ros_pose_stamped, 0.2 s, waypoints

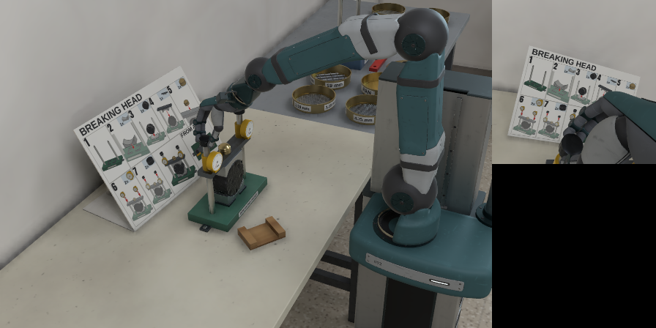R 97 -487 248, 34 -18 -92, -44 -90 1, 21, tips 9 29 124, 23 63 125, 4 67 125. Base. Camera 1131 235 1013, -72 -42 -56, -48 88 -5
pose: {position: {x: 0.0967, y: -0.4865, z: 0.2483}, orientation: {x: 0.955, y: -0.223, z: 0.191, w: 0.049}}
gripper: {position: 0.0206}
thumb: {thumb_x: 0.0090, thumb_y: 0.0294, thumb_z: 0.1235}
index: {index_x: 0.0229, index_y: 0.0635, index_z: 0.1252}
middle: {middle_x: 0.0039, middle_y: 0.0666, middle_z: 0.1247}
base: {forward: 0.0000, left: 0.0000, turn_left: 0.000}

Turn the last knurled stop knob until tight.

pose: {position: {x: 0.0967, y: -0.4865, z: 0.2463}, orientation: {x: 0.931, y: -0.268, z: 0.238, w: 0.072}}
gripper: {position: 0.0047}
thumb: {thumb_x: 0.0260, thumb_y: 0.0594, thumb_z: 0.1115}
index: {index_x: 0.0205, index_y: 0.0465, index_z: 0.1181}
middle: {middle_x: 0.0039, middle_y: 0.0546, middle_z: 0.1207}
